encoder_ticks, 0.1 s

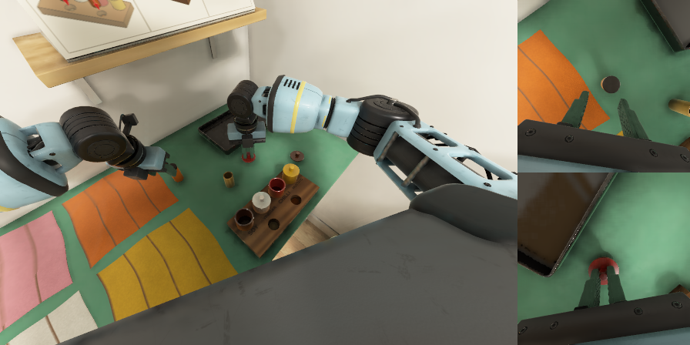R joints 106 22 -83 75 77 -89 66, 593 -121 24, 0 0 -100, -23 -97 0, 13. L joints 118 39 -94 105 73 -72 48, 558 142 81, 29 -12 -95, -37 -93 0, 49. Torso joints 368. Base. Head -19 54. Camera 197 -24 480, 55 -19 -81, -32 -95 0
3256,2293,1105,2899,2926,1039,2799,13,3386,2487,978,3245,2883,1224,2593,49,368,0,0,2048,1833,2666

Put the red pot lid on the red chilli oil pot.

3259,2294,1107,2901,2928,1035,2800,9,3386,2487,978,3245,2883,1223,2594,49,368,0,0,2048,1833,2666
